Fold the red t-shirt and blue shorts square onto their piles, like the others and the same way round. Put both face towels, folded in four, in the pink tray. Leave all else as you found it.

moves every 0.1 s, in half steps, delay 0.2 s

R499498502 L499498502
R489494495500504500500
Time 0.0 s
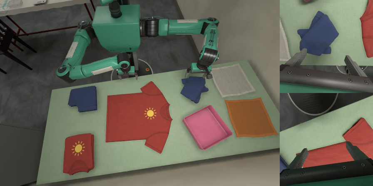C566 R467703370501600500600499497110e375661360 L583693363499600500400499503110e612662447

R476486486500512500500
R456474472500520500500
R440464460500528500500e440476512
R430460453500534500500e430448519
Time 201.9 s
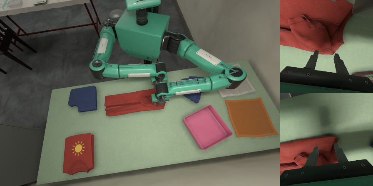C566 R522717360500600500599500513045e429652361 L522718325500600499599500513045e612650337

R498516499 L503514500
R498524499 L503524500
R498530499500500500503 L503528500500500500503
R498534499 L501532498
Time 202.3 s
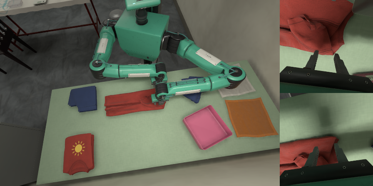C566 R522719360500600500599500513045e429653361 L522719325499600499599501513045e612651337

R497534498 L501532498
R496534499 L501532498
R497532498 L503532500
R498528499 L503526500501500498500
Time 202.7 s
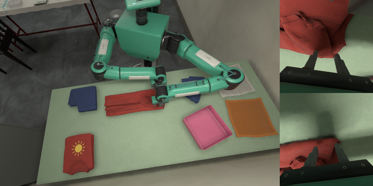C566 R521726360500600500599500513048e429657360 L522726325500600500599501513048e612654337

R497518500 L503518500
R499508502
R499502502 L499500502
hold
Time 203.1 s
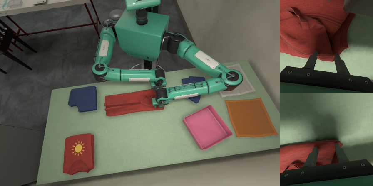C566 R521732359500600500599500513048e430660360 L523732324500600500599500513048e612657336

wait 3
R499500502 L498500503
R499502502 L498504503
R499504502 L499506502
R499506502 L500504503
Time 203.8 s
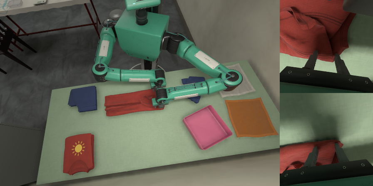C566 R521733359500600500599500513048e430661360 L523733324500600500599500513048e612657336

L500504503
R500504503 L499504502
R500504503 L499504502
R499506502 L499504502
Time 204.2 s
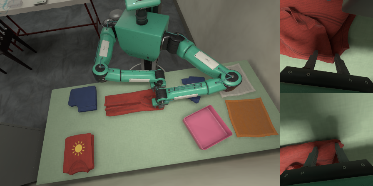C566 R521734359500600500599500513048e430661360 L523734324500600500599500513048e612657336

R498504503 L499506502
R498504503500500500490 L499506502499500502490
R499504502500500500490 L499504502
R499504502 L500504503
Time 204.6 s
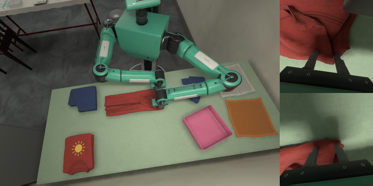C566 R521735359500600500599500513048e430662360 L523735324500600500599500513048e611658336

L500504503
R499502502500500500490 L500504503501500498490
R499504502 L500504503
L500504503
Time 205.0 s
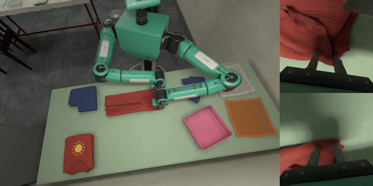C566 R521736359500600500599500513038e430662360 L523736324499600500599501513038e612658336

hold
R499504502500500500490 L500504503498500499490
hold
R499504502500500500490 L502504501501500498490
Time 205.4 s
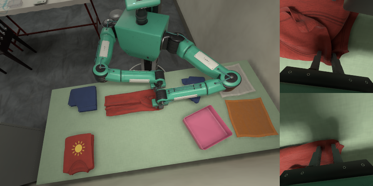C566 R521736359500600500599500513021e430662360 L523736324499600500599501513020e612659336

L502506501501500498500
R500504503500500500495 L502504501501500498495
R500504503500500500495 L503504502500500497495
hold
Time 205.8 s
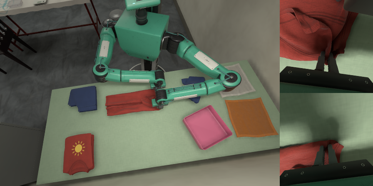C566 R521736359500600500599500513005e430662360 L523736324499600500599501513004e611659336

hold
hold
R500504503500500500490 L500504503500500500490
hold
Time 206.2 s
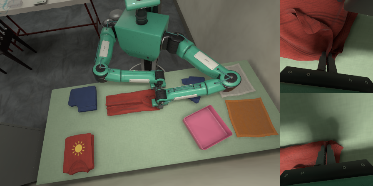C566 R521736359500600500599500513005e430662360 L523736324500600499599500513004e611659336

hold
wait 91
R499494502500500497500 L500494503501500498500
R496484502 L497482500502500497500
R492468501501500496500 L493466500501500496500
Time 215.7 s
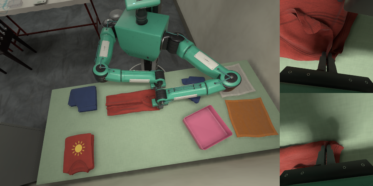C566 R521736359500600500599500513004e430662360 L523736324499600499599501513003e612659336

R486456502501500496500 L487454498501500496500
R482454502501500496500 L483450500502500494500
R481456499501500496500 L481452499502500494500
R478458500501500496500 L480456498500498493500
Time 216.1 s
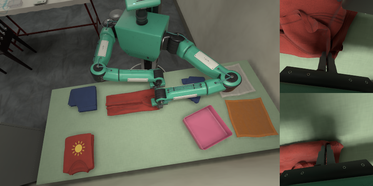C566 R520730359502600500599498513004e426660360 L522731323502600500599498513003e610656335

R474456499500500493500 L475456497500500493500
R471458499500500493500 L471456497500500493500e461472480
R467460499502500494500 L467460499502500494500e462472481
R462462498502500494500 L467462499500500493500e458474480
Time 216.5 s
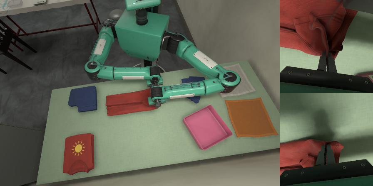C566 R515721358506600500599494513004e419656361 L517721323506600501599494513003e604652331

R461462497502500494500 L465464498500500493500e453478480
R461466497502500494500 L462464498500500493500e451478480
R461468497500500493500 L461468497500500493500e448482480
R460472499500500493500 L461472497500500493500e447482482
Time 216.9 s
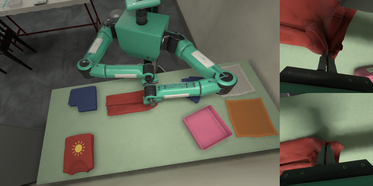C566 R508713357511599501599489513004e409654364 L510713322511599502598489513003e595646327

R458474497502500494500 L461474497502500494500
R456476496502500494500 L461476497502500494500
R456476496502500494500 L460476499500500493500
R453478497500500493500 L458476497500500493500
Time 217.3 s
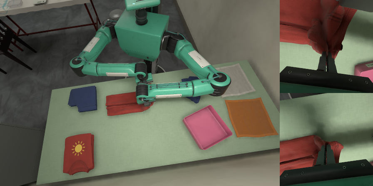C566 R499707356516599502598484513004e398653367 L502707320516599503598484513003e585642324

R453478497500500493500 L455478498500500493500
R453482497502500494500 L456482496500500493500
R452484496502500494500 L456484496500502493500
R452488496500500493500 L456488496500502493500e441488493
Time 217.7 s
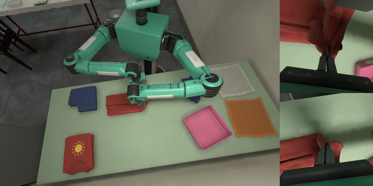C566 R490703355521598502597479513004e387653372 L493703319521598504597479513003e573639321

R453492497500500493500 L455492498500500493500e440490495
R452496498501500491500 L455496498500500493500e440496495
R453500497503500492500 L458500497500500493500e442502496
R452504496502500494500 L456504496500500493500e439504496
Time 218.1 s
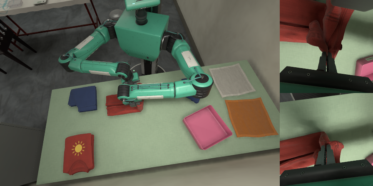C566 R480700354525597503596474513004e377655378 L484700318526596504596474513003e561636320

R452508496500500493500 L455508498500500493500e438506498
R452510496500500493500 L456510496500500493500e437506500
R453512497501500491500 L456512496500500493500
R455514495501500491500 L456514496500500493500
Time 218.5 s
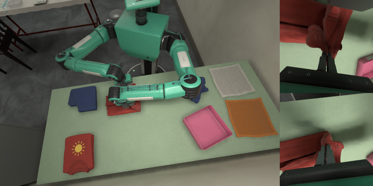C566 R469701352531595504594469513004e367660386 L475701317531595505594469513003e549637319

R455516495500500493500 L456516496500500493500
R456516496500500493500 L459516496500500493500
R458516497500500493500 L461516497500500493500
R458518497503500492500 L461518497500500493500
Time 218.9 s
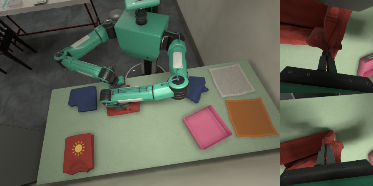C566 R459704351536593505592463513004e359665394 L465704316536593505592463513003e537639320

R459520496503500492500 L461520497500500493500
R460524494500500493500e476518534 L463524496501500491500e439518514
R462526495500500493500 L465526498501502491500e437506520
R462528498500500493500 L467530499500502493500e439506521
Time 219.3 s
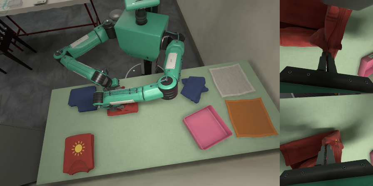C566 R450708350542591506590458512004e353670402 L457708315541591506590458513003e525643321

R465530498501500491500 L468530497501500496500e443514519
R466532496501500491500 L468532497502500494500
R466534496502500494500 L469532495500500493500
R468532497502500494500 L468534497500500493500
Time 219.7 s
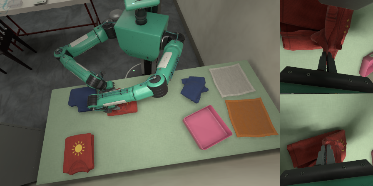C566 R442714349547588506587453512004e349674409 L449715314546588507588453512003e513644325

R468532497500500493500 L470534498500500493500
R471534497500500493500 L472534498500500493500
R472534498501500496500 L472534498499500494500
R480530498501500496500 L480530498501500496500
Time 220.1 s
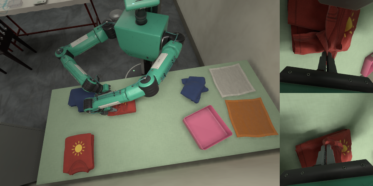C566 R434722348552585507585448512004e346679415 L442722313551585508585448511003e501652330

R484522499 L486522500
R493510500 L494510501
hold
hold
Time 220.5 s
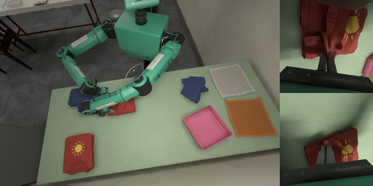C566 R429729347554584507583445512004e345683419 L437729312554584508583445511003e493659334

hold
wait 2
R504498501 L504500501
R507498500 L507500497
hold
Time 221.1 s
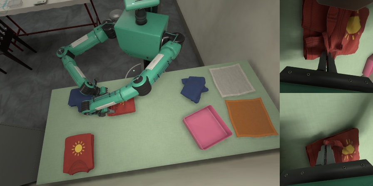C566 R429729347554584507583445511004e345683419 L437729312554584508583445511003e493659334

hold
R502498501
hold
R502498501500500500515 L503498502500500500515
hold
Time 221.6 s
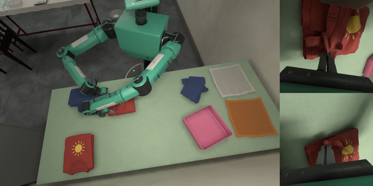C566 R430729347554584507583445512004e345683418 L437729312554584508583445511003e493659334

hold
hold
R498498499 L497498500
R487496498 L488496499
R475492497 L476494500
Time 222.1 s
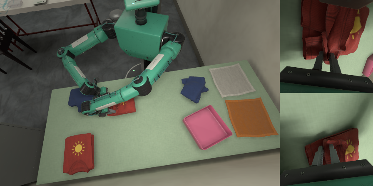C566 R429729347554584507583445512019e345683418 L437729312554584508583445511018e493659334

R463488496 L462490498
R461486497502502501500 L461486497
R465484498502506504500 L466482496498496503500
R474480499503510510506 L475480494494490508506
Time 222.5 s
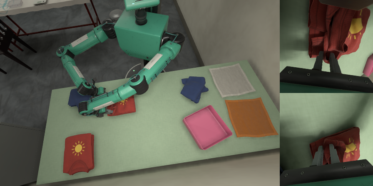C566 R424728346554584507583445511019e344682421 L432728311554584508583445511018e487662339

R479476502505516518500 L481476492489482516500e497480500
R479474505507522525506 L485472490485478521505
R481470506508524527500 L488468489484476523500
R484470509508524527505e499460492 L487468491484474523504
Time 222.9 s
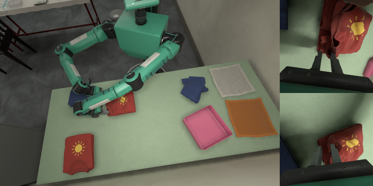C566 R418724346549587505587451504025e343679422 L425724309549587508585451519024e482661343

R486472510507524525500 L488470489484474523500
R490476510507524522500 L493476493488474521500
R494480508506528519500 L497480498490470515500
R500484507505532513504 L500482500492466511504
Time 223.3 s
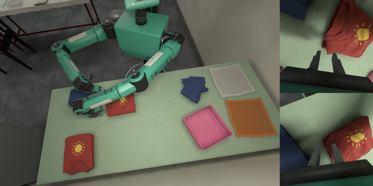C566 R414718347533594503594468486033e342671422 L422719307533594505586468540032e490653337

R503486507506536509500 L502486501494466508500e513490492
R503488507504536508500 L503486500495466507500e513490495
R504488505504536508500 L503488502494466505500e511490495
R505488506504534508503 L506486502494464505503e515490493
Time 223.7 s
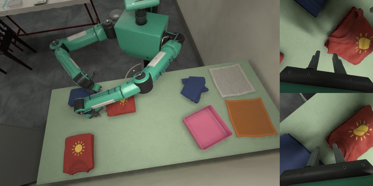C566 R413715349524597501590478463037e342667421 L421715306523597505577479560036e496649333

R507486507504534508500 L507488500494464505500e517490493
R508488506504536508500 L508488499495466507500
R508490506504536508500 L510490500495466507500
R510490507504536508504 L510488500495464507504
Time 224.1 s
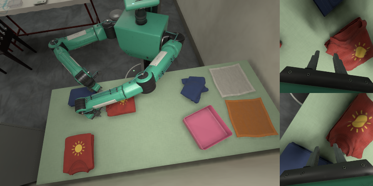C566 R413713350518598499579485440040e342664420 L421713306517598506559485579039e500646332

R511490508503534507500 L510490500494466505500
R513490506503536507500 L512490501494466505500
R514492505504536508500 L514492500495464507500e526486491
R517494504504536508503 L517492500495464507503e527482492
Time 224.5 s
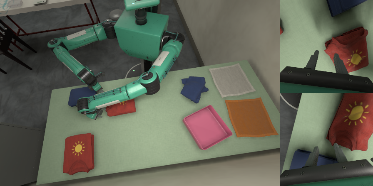C566 R415711351512599498561490422044e343662419 L423711306511599506538490592043e505643329

R520494507504536508500 L520492499494466505500
R521492508504536508500 L522494500494466505500
R523494506504536508500e517482473 L523494499495464507500
R523496506503532507503 L523496499495468507503
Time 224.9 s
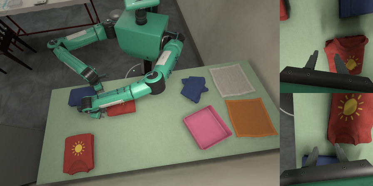C566 R418710352507600498539496408047e345660415 L426710305506600504514496599046e511639327

R521496505503526507500 L518498498497474505500
R514498505502518504500 L513496499498482503500e510490497
L507498500
R503498502
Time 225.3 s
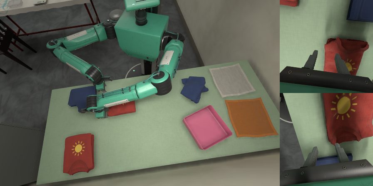C566 R422709353501600500517500401050e348657410 L430710305501600501491499600049e518637325

hold
hold
R504506498497500500500 L503504507
R505514493496500499500 L505514511503500500500
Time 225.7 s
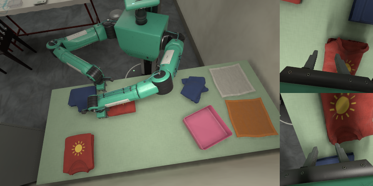C566 R423709353501600500513500401050e349656409 L431710305500600501487500599049e519635325

R508524489493500500500 L504524515506500502500
R509530484493500500500 L503532517509500501500
R509532487491500499500 L503536517509500501500
R508532489490500500503 L504536515509500501503
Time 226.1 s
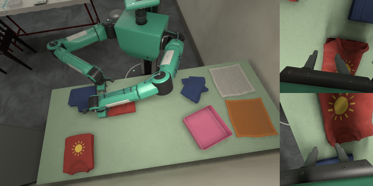C566 R423712352501600497513497401050e349658409 L431713307500600503487497599049e519637325

R506536492490500500500 L504534512509500501500
R506536492490498500500 L503534510509500501500e496530495
R503536495491498499500 L503536507508500503500e495524497
R501534498493500500500 L503536507506500502500e495526497
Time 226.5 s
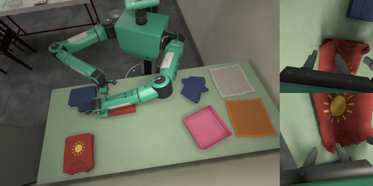C566 R425720349501600491513491401053e349662408 L431720310500600509487491599052e520643323

R502536501 L503536502
R502536501 L502534501
R503530500 L502530501
R502520501 L502522501
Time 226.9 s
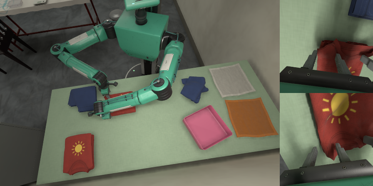C566 R425728348501599486513486402053e348666409 L431728311499599514487486598052e519648322

R502508501 L502510501500500500497
R502502501 L502502501499500502496
hold
L504498501500500500503
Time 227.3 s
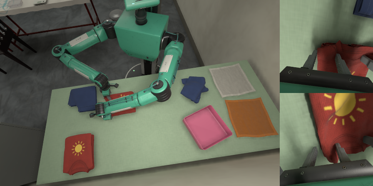C566 R425733348501599486513486402053e348669409 L431734310499599514487486598051e518651322

hold
L502498501
hold
hold
